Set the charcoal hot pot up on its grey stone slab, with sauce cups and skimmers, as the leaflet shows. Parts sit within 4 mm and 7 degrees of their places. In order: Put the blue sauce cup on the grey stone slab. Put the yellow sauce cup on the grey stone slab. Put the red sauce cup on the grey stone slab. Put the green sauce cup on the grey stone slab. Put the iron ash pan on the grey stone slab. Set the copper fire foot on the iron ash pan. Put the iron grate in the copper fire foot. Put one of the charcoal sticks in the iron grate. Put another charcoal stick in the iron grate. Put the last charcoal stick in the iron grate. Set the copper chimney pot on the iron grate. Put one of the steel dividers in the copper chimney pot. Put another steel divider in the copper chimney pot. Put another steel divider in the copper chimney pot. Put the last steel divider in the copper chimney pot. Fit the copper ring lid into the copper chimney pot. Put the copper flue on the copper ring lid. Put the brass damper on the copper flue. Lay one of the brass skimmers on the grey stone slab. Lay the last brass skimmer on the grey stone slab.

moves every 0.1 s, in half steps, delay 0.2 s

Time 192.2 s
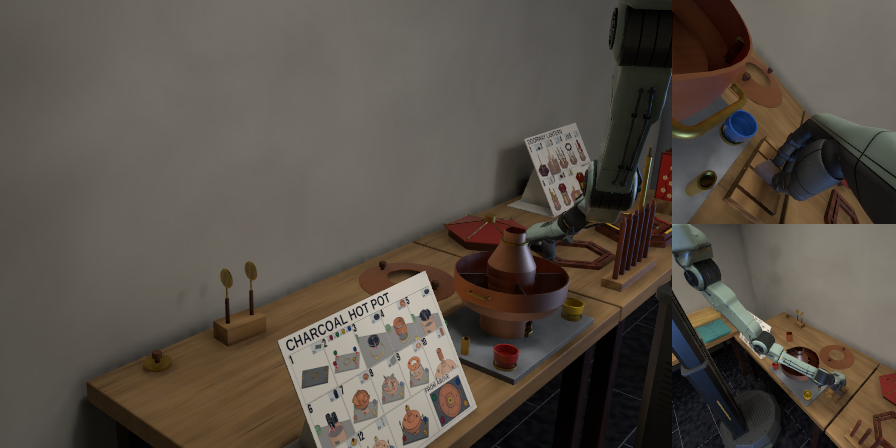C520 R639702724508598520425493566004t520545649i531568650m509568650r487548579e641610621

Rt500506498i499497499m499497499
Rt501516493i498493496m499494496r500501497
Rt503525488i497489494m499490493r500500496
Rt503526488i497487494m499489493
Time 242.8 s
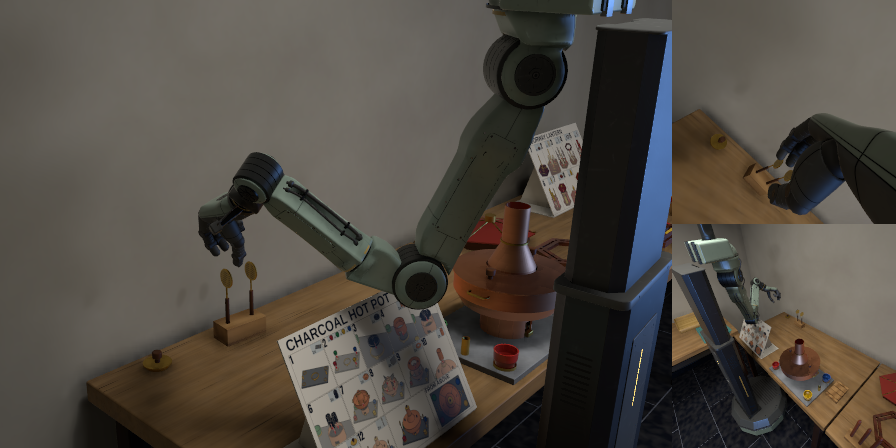C520 R437644594513594532428487568038t520528648i531585650m508585650r487548580e528635563

R399554525482474501500
R407564536482470506500
R419576543483468510500
R429584546482466513500
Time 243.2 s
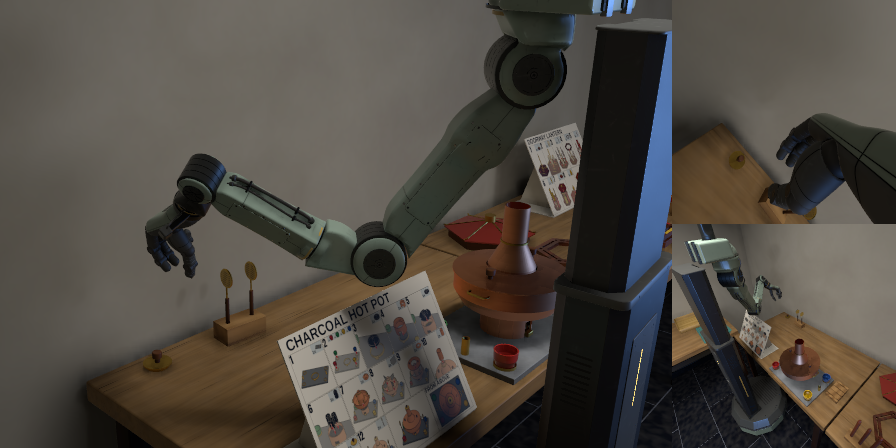C520 R414655598512596523416497555038t520528648i531585650m508585650r487548580e516627568

R442594548481466516500
R459600549484466521500
R484596549487466526500
R505588548488468528500
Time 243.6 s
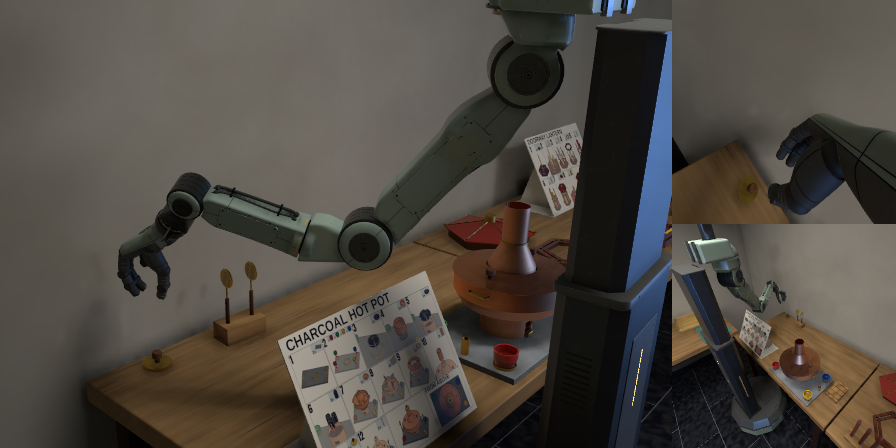C520 R401672606502599514407497535038t520528648i531585650m508585650r487548580e515625578

R517580541491472528500
R519572533493478527500
R519564524495484519500
R514550515498488513500
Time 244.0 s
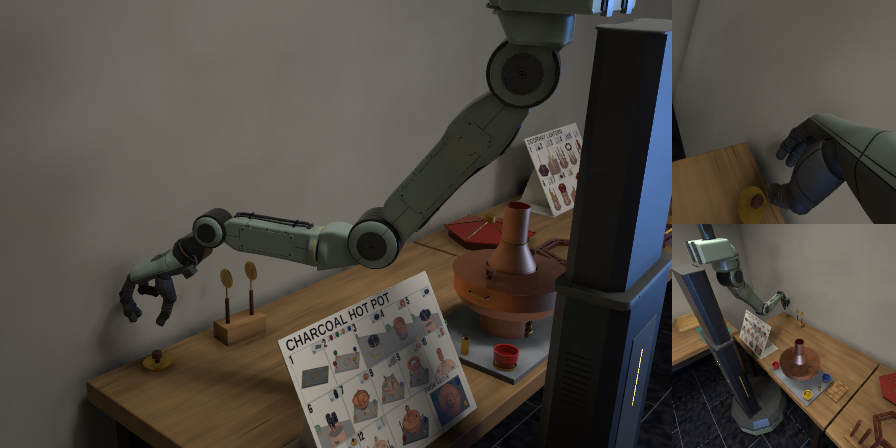C520 R400690614483598506403482514038t520528648i531585650m508585650r487548580e522630585

R507532508
R505514504
hold
R503500501498500501500
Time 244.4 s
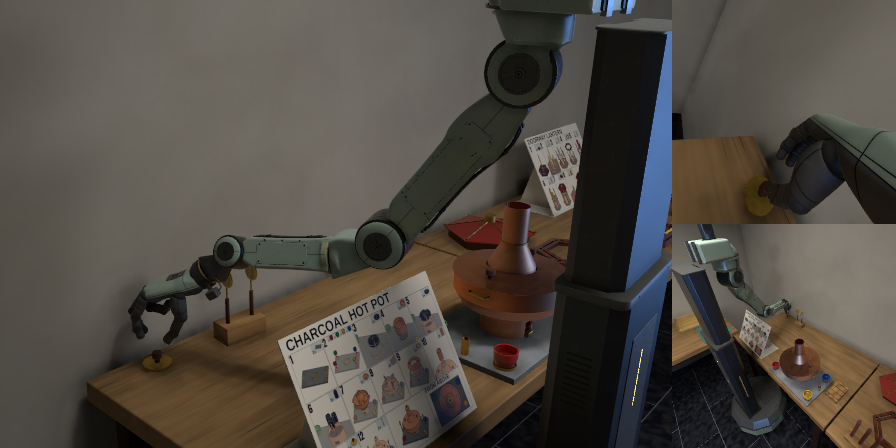C520 R402699616475597503403475507038t520528648i531585650m508585650r487548580e524630587

hold
hold
R500520500
R499540503t500503500i500497500m500496500
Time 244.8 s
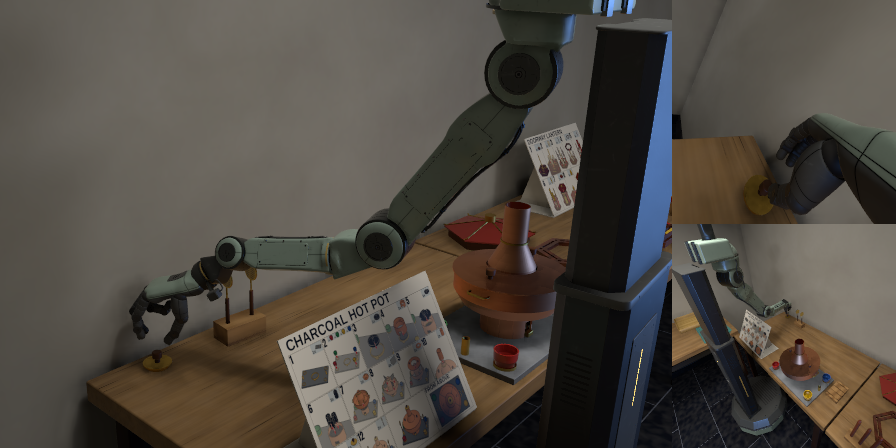C520 R402699616474597502404474507038t520528648i531585650m508585650r487548580e524630587

R499544503t500504500i500496500
R498538501i500496500m500496500
R500530500t500504500i500496500m500496500
R500518500i500496500m500496500
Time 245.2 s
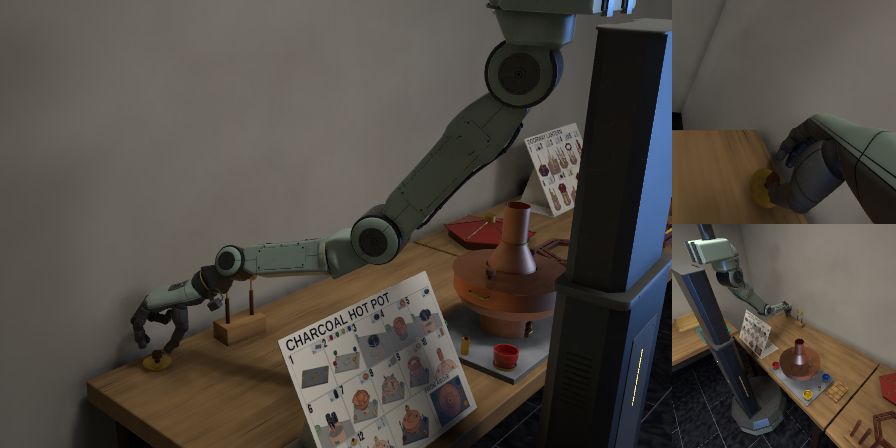C520 R402707617475597502404474507032t520531648i531582650m508582650r487548580e520627589

Rt500503500i500496500m500496500
R502502499t500503500i500496500m500496500
Rt499504500i500496500m500496500
Ri500496500m500496500
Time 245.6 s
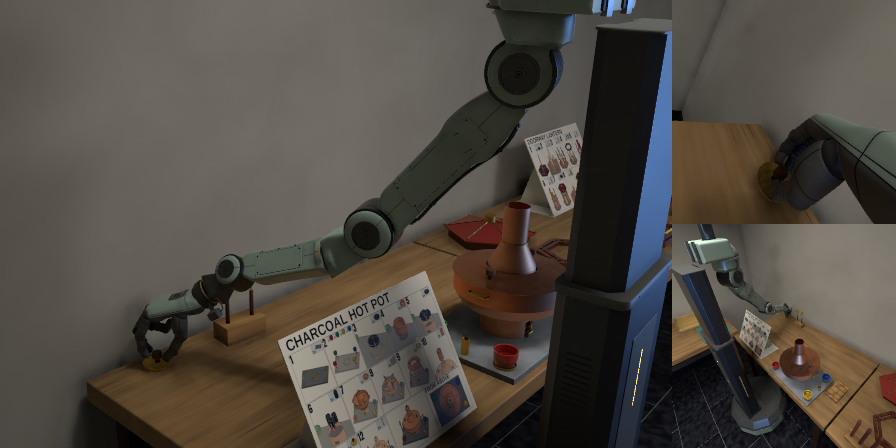C520 R402711617474597502404474507024t520534648i531577650m508577650r487548580e518626590

Rt500504500i500496500m500495500
Rt500504500i500496500m500495500
Rt500499500i500495500m501500500
Rt500501500i500499500m500499500
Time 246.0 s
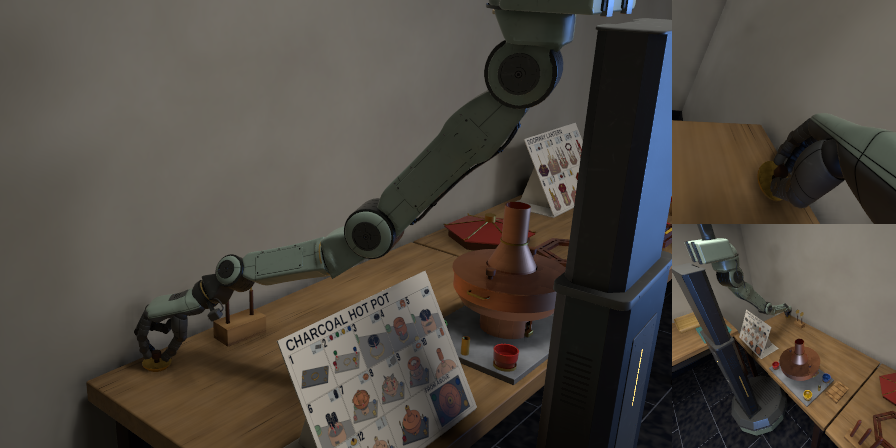C520 R402711616474597502404474507016t519537649i531573650m508572650r487548580e518626590

Rt501507498i499498499m500497498r500500499
Rt501512497i499497499m499495498r500500496
Rt501510497i499497499
Ri499496499r500500496
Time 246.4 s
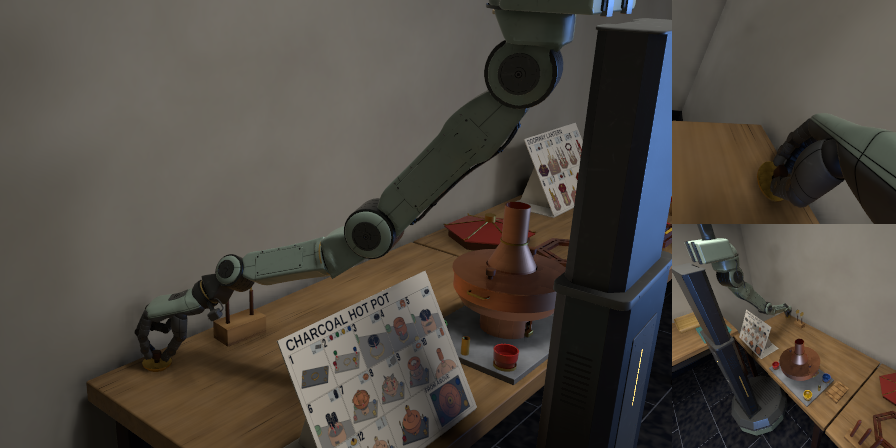C520 R402711616474597502404474507014t520538649i531572650m508572650r487548579e518626590

Rm500495498r500500497
Rr500500497
Rr500500497
R500496500r500501497
R500476500
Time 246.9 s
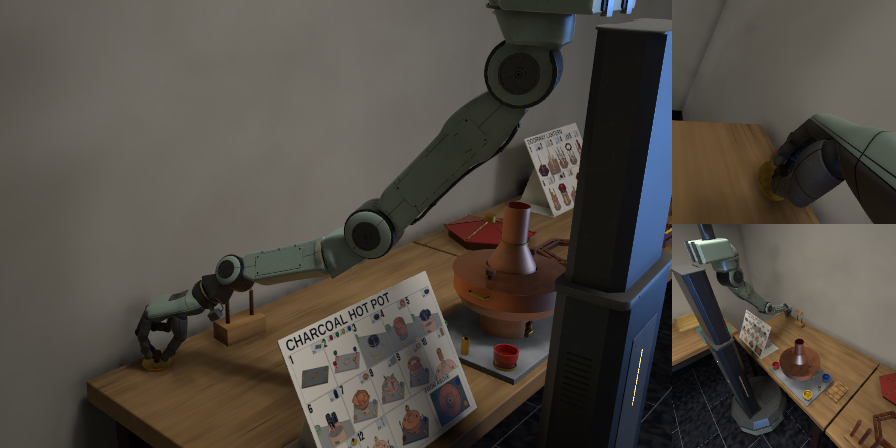C520 R402711616474597502404474507014t520539648i530572650m508571650r487548573e518626590

R501450502r500501497
R501426506501500497500
R503412510501502495500t500510497i500495498m500495498r500501497
R504398514500504493500t500512497
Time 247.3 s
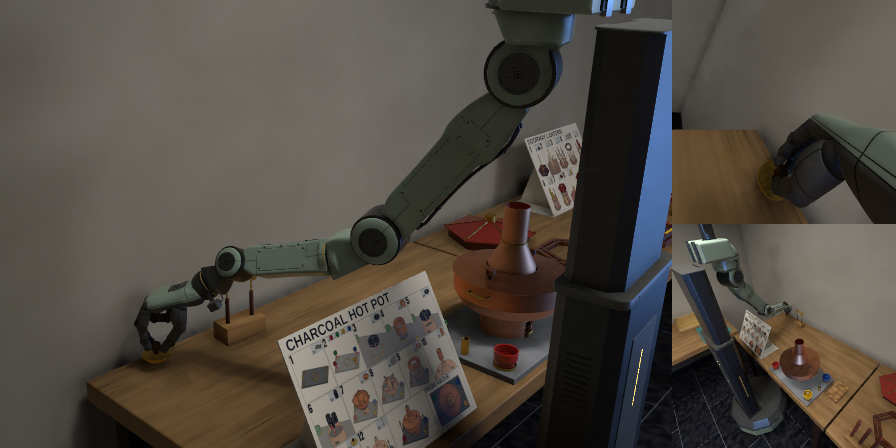C520 R402701617475597502403475507014t520538648i530572650m508571650r487550570e523629588

R508388518500504488500i499494498m500494498r500502498
R513378522t501513497
R519378524500502496500
R527380526499502498500
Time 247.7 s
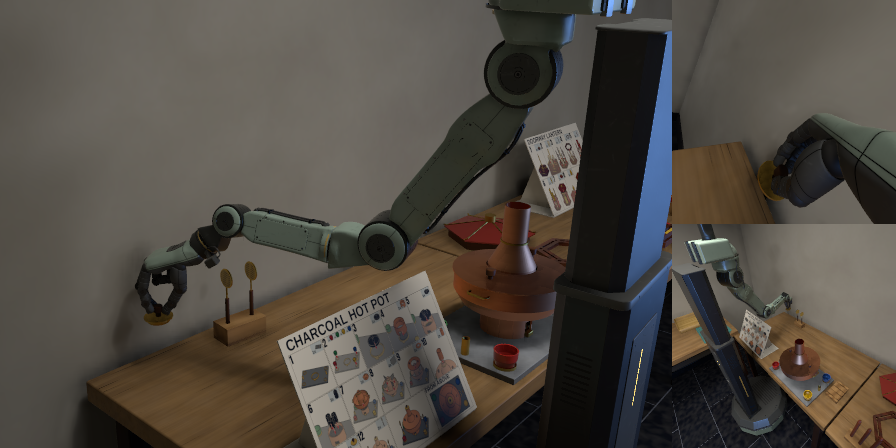C520 R405674621481598503402480510013t519539648i531571650m508571650r487552567e525631588

R532382527498502501500
R540388532499502503500
R547394537499502503500
R557400543498500504500
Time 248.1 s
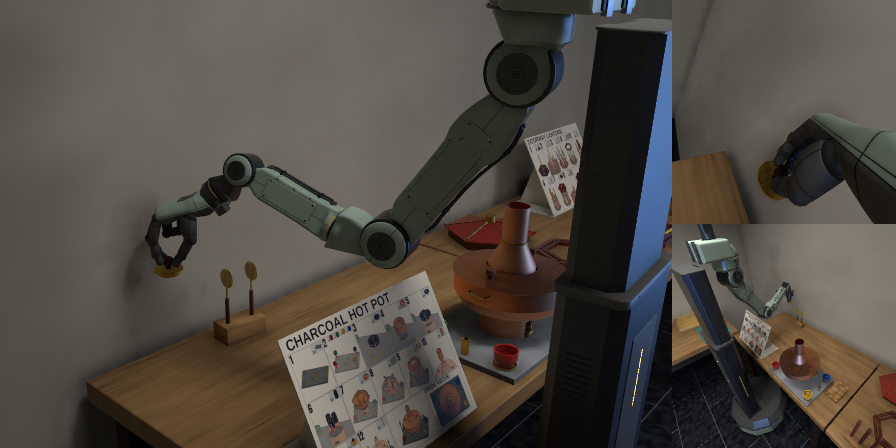C520 R412652627479598504403479512013t519539649i531571650m508571650r487552567e527631591

R564406550
R573418557498498501500
R579430563
R584446569498500501500
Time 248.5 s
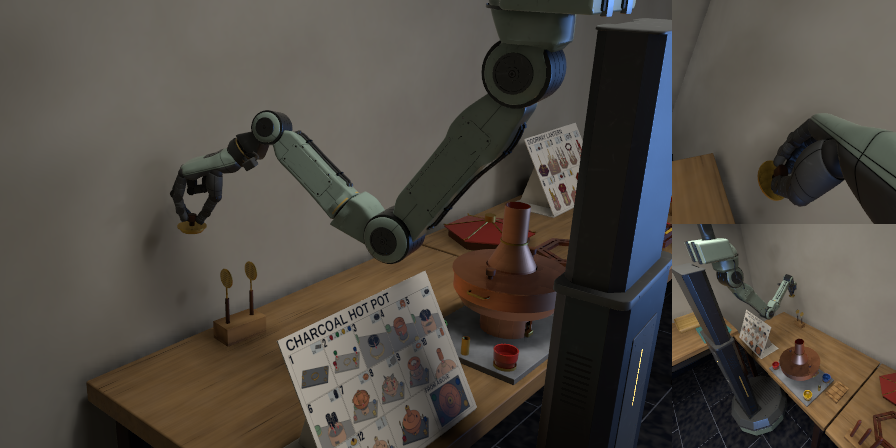C520 R426631637476597503404476512013t519539649i531571650m508571650r487552567e530630597

R588458576
R592472578499504498500
R594480577499510498500
R597488575498518497500
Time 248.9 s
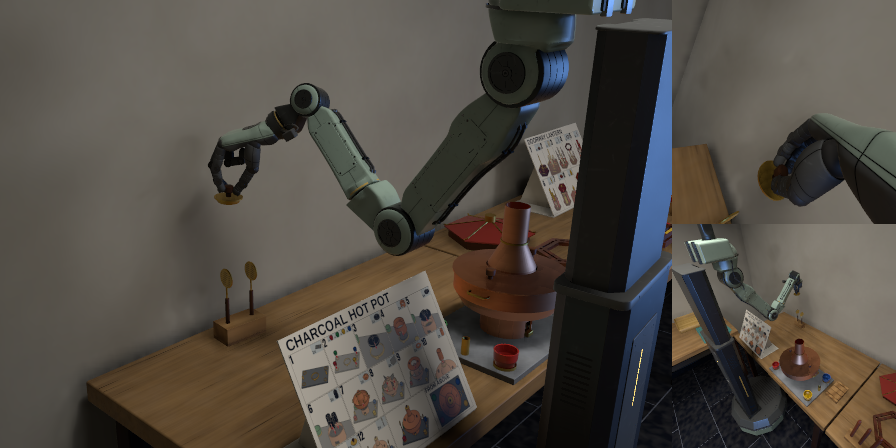C520 R446622653476597503404475514013t519539649i531571650m508571650r487552567e536630606

R598490572498522497500
R602490568500522496500
R606490563500522496500
R608492555500524496500
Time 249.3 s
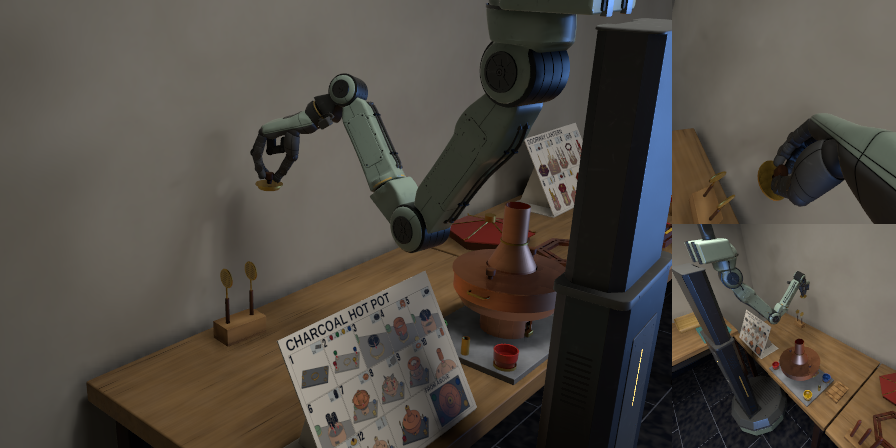C520 R468619668478597506407477528013t519539649i531571650m508571650r487552567e545631611

R612492546500524496500
R616492536500522496500
R618494528499522498500
R622498519499524498500
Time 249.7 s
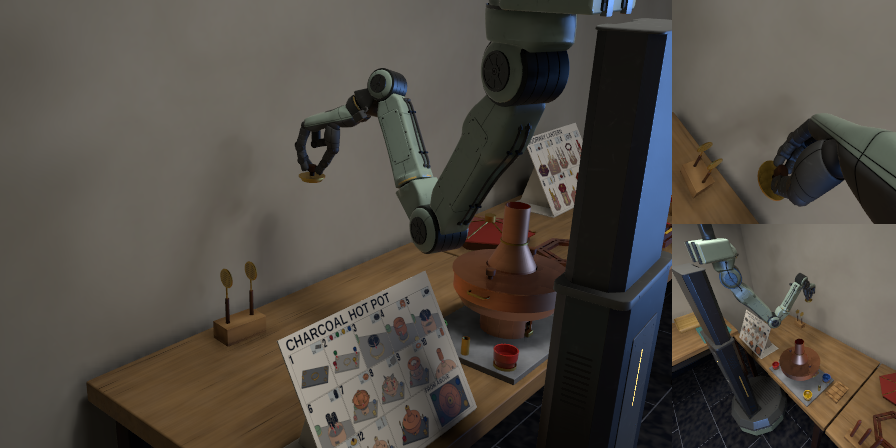C520 R496618679481598509414479546013t519539649i531571650m508571650r487552567e555634613

R623498512501524497500
R622502503501522497500
R624504495500522500500
R622504487500522500500
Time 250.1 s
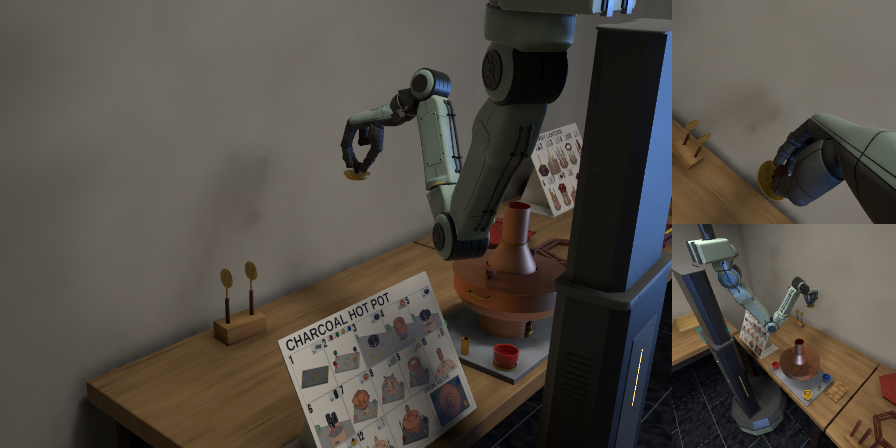C520 R519617680483598513422479559013t519539649i531571650m508571650r487552567e567637610

R622504482502524499500
R622506479502524499500
R621508478502522499500
R620508476500522500500
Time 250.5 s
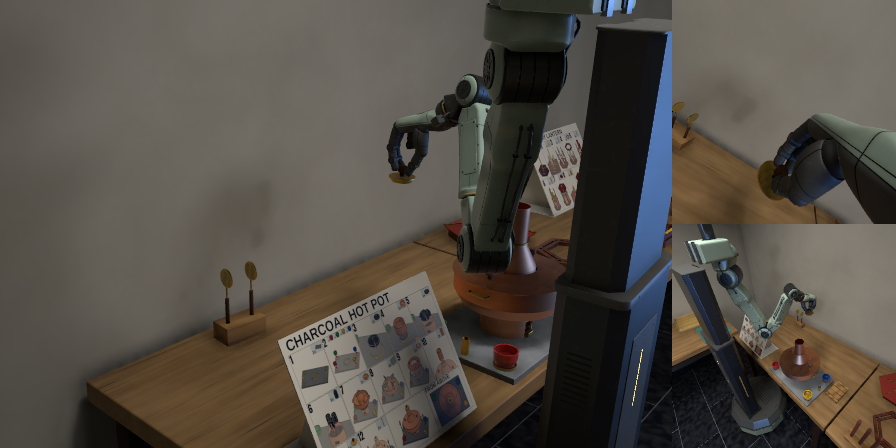C520 R550619676484597518436476573013t519539649i531571650m508571650r487552567e578641601

R620508476500522500500
R621506478502522499500
R621504478502524499500
R620504479502524499500
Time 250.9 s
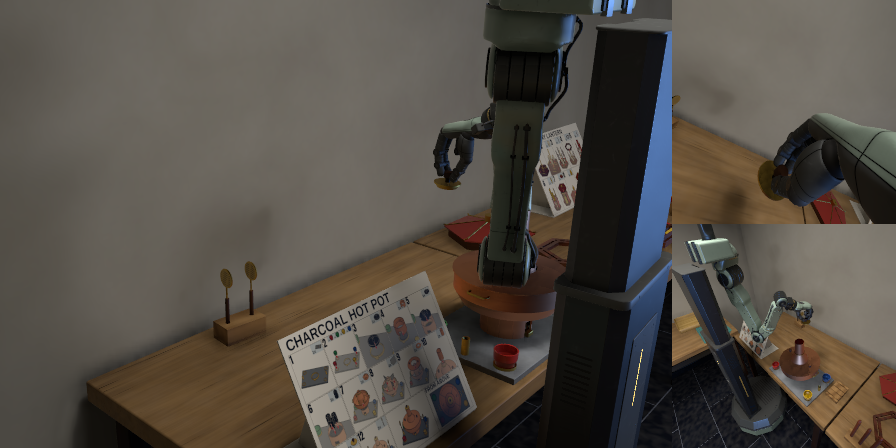C520 R573620671486597521448474582013t519539649i531571650m508571650r487552567e586644592

R613504480501524497500
R600506481501520497500
R585508483499518498500
R560518488498514497500
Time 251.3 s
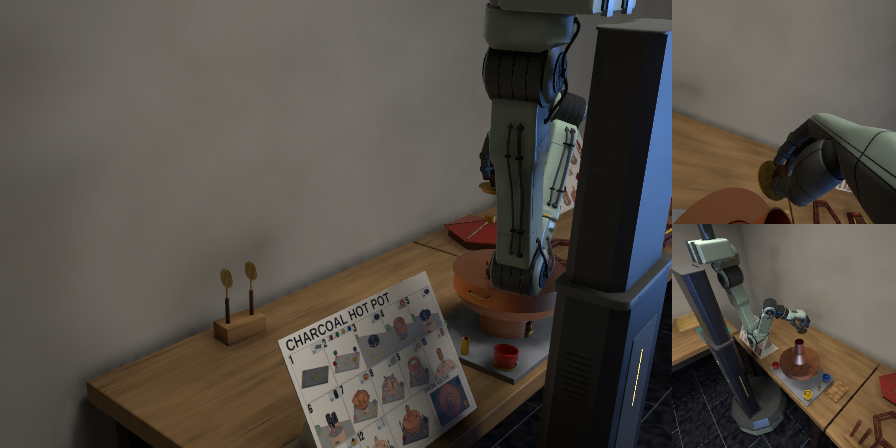C520 R597621666490596525463473589013t519539649i531571650m508571650r487552567e591644587

R535528493500510496500
R517524497
R504510500500502500500
hold
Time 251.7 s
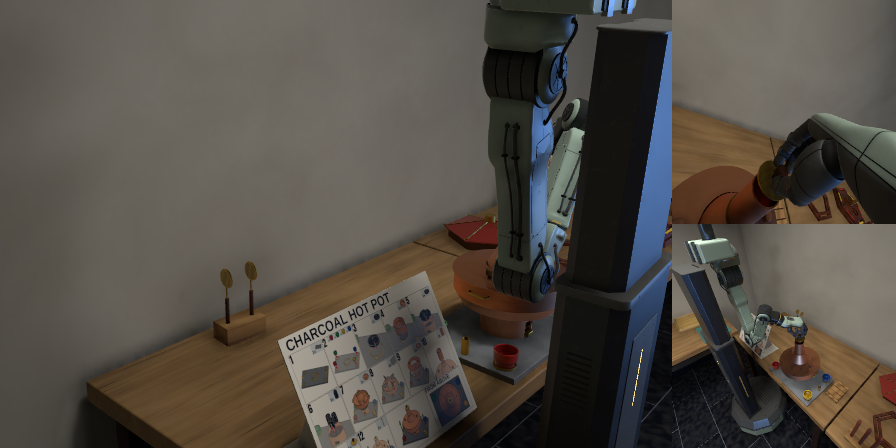C520 R606625664493596525470474592013t519539649i531571650m508571650r487552567e590645582

hold
hold
R502502499499500498500
R501506497
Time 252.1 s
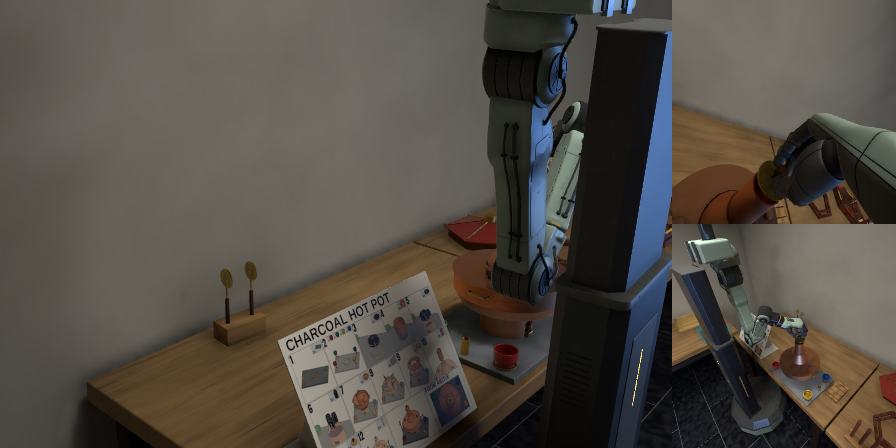C520 R606626664493597525470474592013t519539649i531571650m508571650r487552567e590645582

R501508497499500498500
R502510499
R500510500
R500510500
